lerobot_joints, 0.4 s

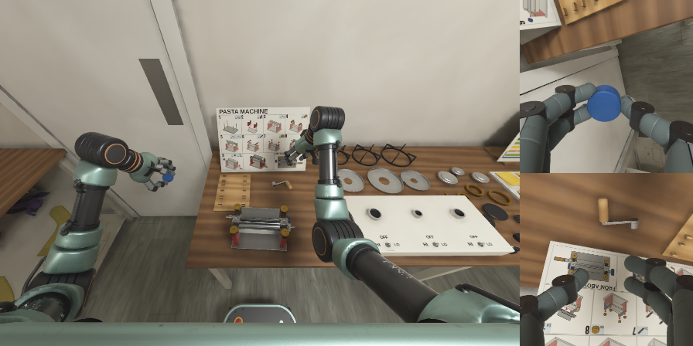R joints 38 -9 89 2 -110 -105, 630 -138 178, 29 17 -94, -35 93 6, 34, tips 0 -26 145, 12 25 146, -12 25 146. L joints 18 35 118 42 -105 1, 526 331 191, 41 -11 -91, -86 28 -42, 21, tips 0 19 144, 12 -18 146, -12 -20 146. Torso joints 772. Base. Head 0 49. Camera 131 6 671, 65 0 -76, 0 -100 0
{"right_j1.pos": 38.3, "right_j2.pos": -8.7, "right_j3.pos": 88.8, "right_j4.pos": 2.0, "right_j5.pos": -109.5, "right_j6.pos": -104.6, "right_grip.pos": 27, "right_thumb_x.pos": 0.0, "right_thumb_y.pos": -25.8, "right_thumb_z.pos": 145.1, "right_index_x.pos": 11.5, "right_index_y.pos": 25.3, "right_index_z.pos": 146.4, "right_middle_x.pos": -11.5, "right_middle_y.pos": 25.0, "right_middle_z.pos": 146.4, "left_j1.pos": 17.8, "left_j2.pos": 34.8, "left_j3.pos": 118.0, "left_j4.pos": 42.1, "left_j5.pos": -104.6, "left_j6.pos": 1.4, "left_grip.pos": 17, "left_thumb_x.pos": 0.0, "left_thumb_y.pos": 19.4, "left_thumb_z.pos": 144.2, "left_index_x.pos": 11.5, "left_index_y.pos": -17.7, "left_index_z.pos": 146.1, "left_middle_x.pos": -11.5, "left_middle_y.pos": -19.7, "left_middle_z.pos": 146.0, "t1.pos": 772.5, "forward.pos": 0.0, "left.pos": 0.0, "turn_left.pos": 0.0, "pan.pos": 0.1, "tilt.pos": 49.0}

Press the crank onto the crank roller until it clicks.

{"right_j1.pos": 38.3, "right_j2.pos": -9.1, "right_j3.pos": 89.0, "right_j4.pos": 1.6, "right_j5.pos": -109.7, "right_j6.pos": -104.6, "right_grip.pos": 27, "right_thumb_x.pos": 0.0, "right_thumb_y.pos": -25.9, "right_thumb_z.pos": 145.1, "right_index_x.pos": 11.5, "right_index_y.pos": 25.4, "right_index_z.pos": 146.3, "right_middle_x.pos": -11.5, "right_middle_y.pos": 25.1, "right_middle_z.pos": 146.3, "left_j1.pos": 17.6, "left_j2.pos": 35.5, "left_j3.pos": 118.0, "left_j4.pos": 42.8, "left_j5.pos": -104.1, "left_j6.pos": 1.7, "left_grip.pos": 5, "left_thumb_x.pos": 0.0, "left_thumb_y.pos": -14.8, "left_thumb_z.pos": 125.2, "left_index_x.pos": 11.5, "left_index_y.pos": 11.1, "left_index_z.pos": 132.1, "left_middle_x.pos": -11.5, "left_middle_y.pos": 11.2, "left_middle_z.pos": 130.2, "t1.pos": 772.5, "forward.pos": 0.4, "left.pos": -1.6, "turn_left.pos": 0.0, "pan.pos": 0.1, "tilt.pos": 49.0}
